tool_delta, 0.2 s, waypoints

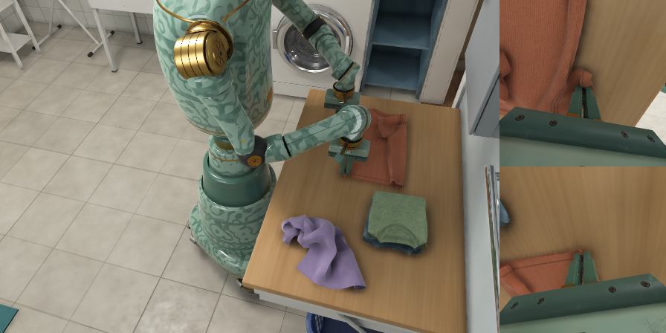R 233 976 874, -1 100 1, -96 -1 28, 5. L 248 975 1095, 0 100 -2, -96 1 28, 5. Base. Camera 1790, -5 73 68, 100 6 0

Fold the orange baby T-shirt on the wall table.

R500497502500500500501 L500499502500500500502
